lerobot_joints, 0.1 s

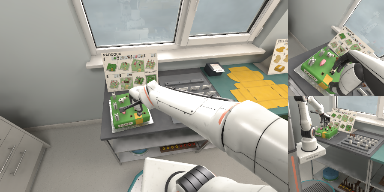R joints -36 -16 140 -19 22 13, 409 265 164, 1 1 -100, 87 49 1, 49, tips 21 31 177, 34 101 179, 9 102 178, -14 59 89, -31 55 83. Torso joints 501. Base. Camera 17 168 744, 64 9 -76, 14 -99 0
{"j1.pos": -36.5, "j2.pos": -16.4, "j3.pos": 140.5, "j4.pos": -18.6, "j5.pos": 21.9, "j6.pos": 12.7, "grip.pos": 36, "thumb_x.pos": 21.3, "thumb_y.pos": 31.3, "thumb_z.pos": 176.7, "index_x.pos": 34.1, "index_y.pos": 101.0, "index_z.pos": 178.5, "middle_x.pos": 8.6, "middle_y.pos": 101.7, "middle_z.pos": 178.4, "ring_x.pos": -14.0, "ring_y.pos": 58.6, "ring_z.pos": 89.4, "little_x.pos": -30.6, "little_y.pos": 55.3, "little_z.pos": 83.0, "t1.pos": 500.8, "forward.pos": 0.0, "left.pos": 0.0, "turn_left.pos": 0.0}

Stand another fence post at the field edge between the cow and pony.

{"j1.pos": -27.7, "j2.pos": -18.2, "j3.pos": 142.8, "j4.pos": -7.3, "j5.pos": 20.8, "j6.pos": -3.2, "grip.pos": 36, "thumb_x.pos": 21.5, "thumb_y.pos": 31.0, "thumb_z.pos": 176.7, "index_x.pos": 34.1, "index_y.pos": 101.2, "index_z.pos": 178.6, "middle_x.pos": 8.6, "middle_y.pos": 101.7, "middle_z.pos": 178.4, "ring_x.pos": -14.0, "ring_y.pos": 58.1, "ring_z.pos": 91.7, "little_x.pos": -30.1, "little_y.pos": 55.5, "little_z.pos": 83.5, "t1.pos": 500.8, "forward.pos": -0.1, "left.pos": -0.1, "turn_left.pos": 0.0}
